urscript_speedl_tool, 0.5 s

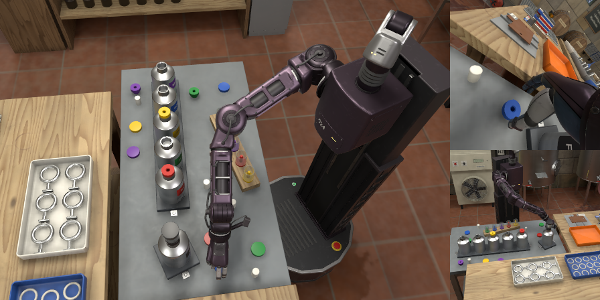R 32 1180 317, 0 100 0, -5 0 -100, 64, tips 13 1 105, 20 78 105, 5 78 105, -8 34 56, -18 33 50. Base. Camera 1250, 3 85 53, 100 -4 0

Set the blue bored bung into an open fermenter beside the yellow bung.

speedl(in_tool([-0.004, 0.000, 0.048, 0.00, 0.00, 0.00]), a=5)
rq_move(79)
set_thumb([0.000, 0.009, 0.000])
set_index([0.000, -0.008, 0.000])
set_middle([0.000, -0.010, 0.000])
set_ring([0.000, 0.000, 0.000])
set_little([0.000, 0.000, 0.000])
set_base([0.000, 0.000, 0.000])
